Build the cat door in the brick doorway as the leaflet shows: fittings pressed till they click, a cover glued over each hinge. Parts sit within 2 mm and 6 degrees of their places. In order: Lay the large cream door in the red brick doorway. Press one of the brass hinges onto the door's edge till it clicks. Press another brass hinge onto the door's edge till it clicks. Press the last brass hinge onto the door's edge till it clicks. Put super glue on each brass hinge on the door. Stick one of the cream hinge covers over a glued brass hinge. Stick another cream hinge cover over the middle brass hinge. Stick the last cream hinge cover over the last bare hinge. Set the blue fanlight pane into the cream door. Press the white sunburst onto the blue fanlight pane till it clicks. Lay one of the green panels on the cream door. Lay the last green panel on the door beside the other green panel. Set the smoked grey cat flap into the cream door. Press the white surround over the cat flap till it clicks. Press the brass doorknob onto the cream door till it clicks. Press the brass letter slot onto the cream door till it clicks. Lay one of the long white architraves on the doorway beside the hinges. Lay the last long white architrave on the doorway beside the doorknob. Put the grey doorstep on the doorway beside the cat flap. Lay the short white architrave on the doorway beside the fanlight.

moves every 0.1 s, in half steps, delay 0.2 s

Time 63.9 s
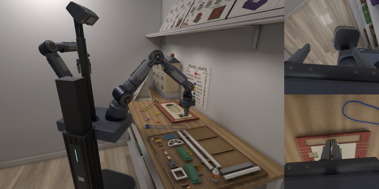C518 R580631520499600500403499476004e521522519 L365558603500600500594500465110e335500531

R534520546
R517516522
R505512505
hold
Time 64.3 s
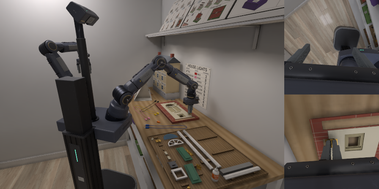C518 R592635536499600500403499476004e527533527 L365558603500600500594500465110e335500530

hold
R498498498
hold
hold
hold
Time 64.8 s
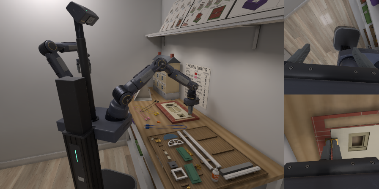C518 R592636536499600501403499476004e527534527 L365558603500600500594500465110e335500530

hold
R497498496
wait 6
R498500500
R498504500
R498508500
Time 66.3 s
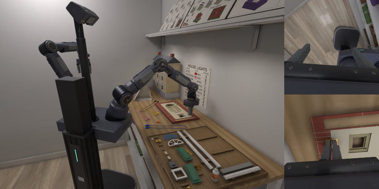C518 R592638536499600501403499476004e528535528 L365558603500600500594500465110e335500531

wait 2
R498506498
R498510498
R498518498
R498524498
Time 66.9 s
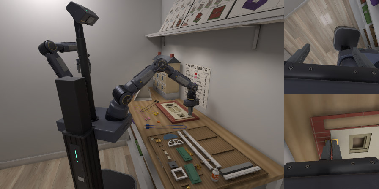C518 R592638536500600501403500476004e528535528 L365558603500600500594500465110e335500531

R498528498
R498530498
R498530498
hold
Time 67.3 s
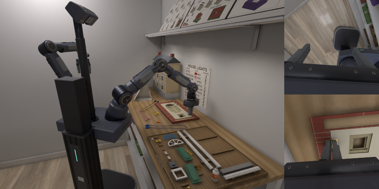C518 R592639536500600501403500476004e528536528 L365559603500600500594500465110e335500531

R498526498
R498522498
R498514498
R498506498
R498502498
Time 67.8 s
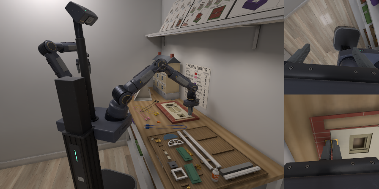C518 R592639536500600501403500476004e528536528 L365559603500600500594500465110e335500531

R498498498
hold
hold
L498500498
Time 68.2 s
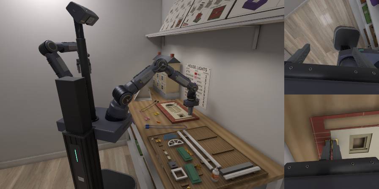C518 R592639536499600500403500476004e528535528 L365558603500600500594500465110e335500531

hold
hold
R498498498502500500510
R498498498502500500507
R498498498500500500500
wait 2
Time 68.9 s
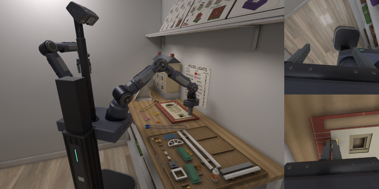C518 R592639536500600501403500476004e528535528 L365558603500600500594500465110e335500531

hold
hold
hold
R498488500
R498478500500500500505
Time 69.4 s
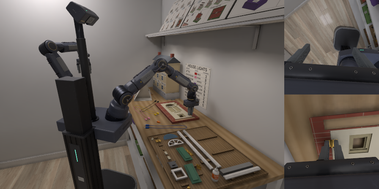C518 R592639536500600501403500476011e528535528 L365558603500600500594500465110e335500531

R498468498
R497464496
R498472486500504500500
R500486472498510500500
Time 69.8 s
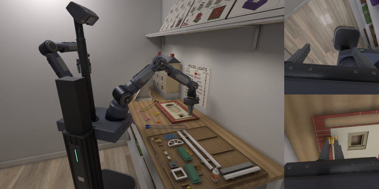C518 R592634536500600501403500476014e527533527 L365558603500600500594500465110e335500531

R503494447496520499500
R504496425496530499500
R503498413496534499500
R502500409494534501500
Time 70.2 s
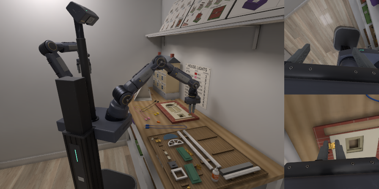C518 R592631527500600499401500487016e526530525 L365558603500600500594500465110e335500531

R504498407494536501500
R504498409494536501500
R502498407494536501500
R502498409494536501500
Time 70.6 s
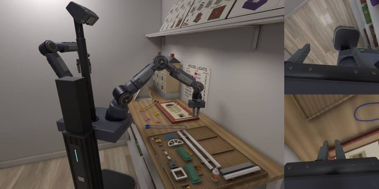C518 R593631507499600495401500514016e528530520 L365558603500600500594500465110e335500531

R502498409494536501500
R502498407494536501500
R502498407494536503500
R502498407494536503500
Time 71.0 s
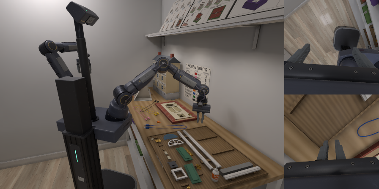C518 R594631485495599491410500544016e532534513 L365558603500600500594500465110e336500531

R498498409496536503500
R492498412496536503500
R482496414496536503500
R470498413495536505500
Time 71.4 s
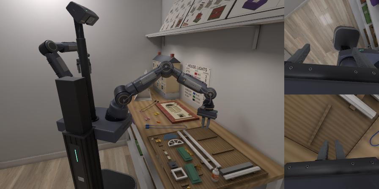C518 R595631467491599490424500565016e536539507 L366558603500600500594500465110e336500531

R463498418497534504500
R459498419497536504500
R459496419497536504500
R459498419497534504500
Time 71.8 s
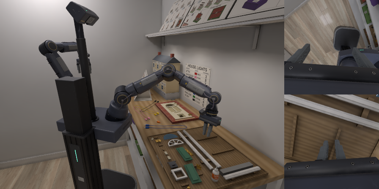C518 R587631446483598490448500585016e539544496 L365558603500600500594500465110e336500531

R457498419497536504500
R459498421499536504500
R459496419499536506500
R459498419499536506500
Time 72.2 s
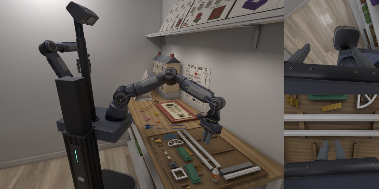C518 R579631431478597493470500595016e540547489 L365558603500600500594500465110e336500531

R459498419499536504500
R459498423499534504500
R460498427501534506500
R462498430501532506500
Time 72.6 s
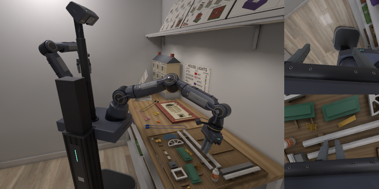C518 R571630413473596499497500600016e540553474 L365558603500600500594500465110e336500531

R473500449501522504500
R482500468500514502500
R492500487500508500500
R497498496
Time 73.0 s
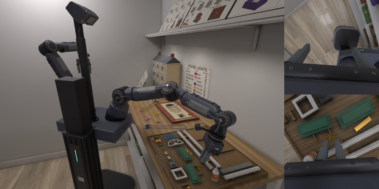C518 R564631399470595506517500598016e536561459 L365558602500600500594500465110e336500531

hold
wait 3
R498498502
R499498504
hold
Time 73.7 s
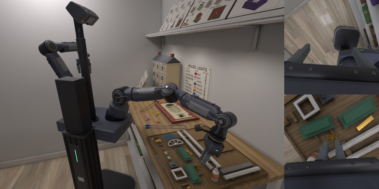C518 R564631398470595506520500598016e535563457 L365558603500600500594500465110e335500531

hold
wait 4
R496504501
R492512501
R490524501500498502500
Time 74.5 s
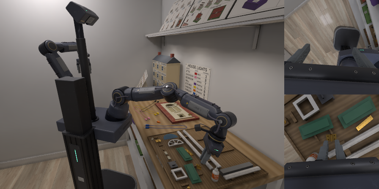C518 R564631399470595506520500598016e535563457 L365558603500600500594500465110e336500531

R488530502
R488526504
R490518503
R494510501
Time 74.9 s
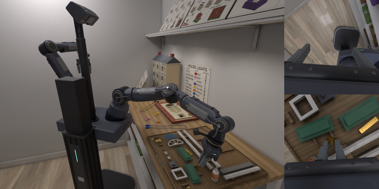C518 R562637399469595506519500598016e536564458 L365558603500600500594500465110e336500531

R496506501
hold
hold
hold
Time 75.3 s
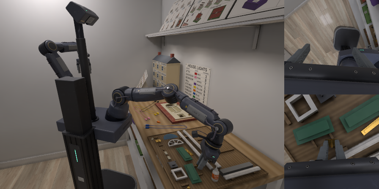C518 R561639399469595506519500598016e536565458 L365558603500600500594500465110e336500531

R498498500500500500484
hold
R498498500
hold
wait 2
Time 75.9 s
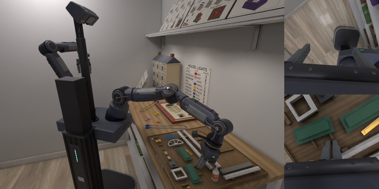C518 R561639399469595506519500598005e536565458 L365558603500600500594500465110e336500531

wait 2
R498486500
R498472500
R498460500
R499456504
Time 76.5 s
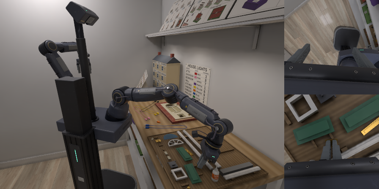C518 R561637399469595506519500598004e536563458 L365558603500600500594500465110e336500531

R500468518500494500500
R501484538500488498500
R504492564499480496500e518454578
R506496590499472496500
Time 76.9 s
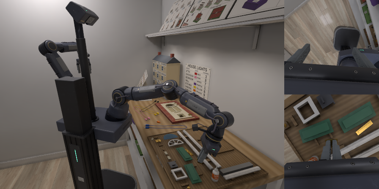C518 R561630401469595506517500599004e536559461 L365558602500600500594500465110e336500531

R508498604499468496500
R508498606499468496500
R508498608501468494500
R508498606501468494500
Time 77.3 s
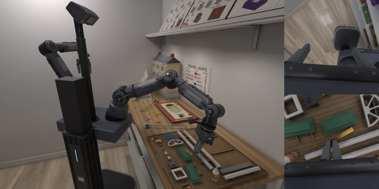C518 R563630418472596500498500600004e539547480 L365558603500600500594500465110e336500531

R508498608501466496500
R508498608501466496500
R508498606503468496500
R508500608503468496500
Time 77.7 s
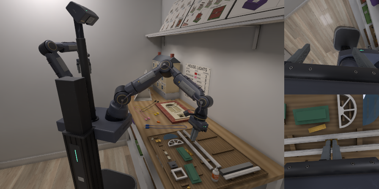C518 R565630445477597492470500595004e533532501 L365558603500600500594500465110e335500531

R510500608503468496500
R510498608503468496500
R508498608505468495500
R508500606505468495500
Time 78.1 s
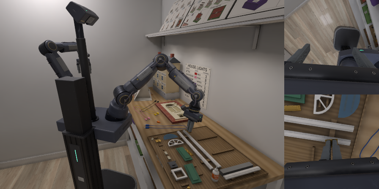C518 R568630469483598490447500585004e526525512 L365558603500600500594500465110e335500531

R508500606505468495500
R508498608503466496500
R510498606505468495500
R510500606506468497500
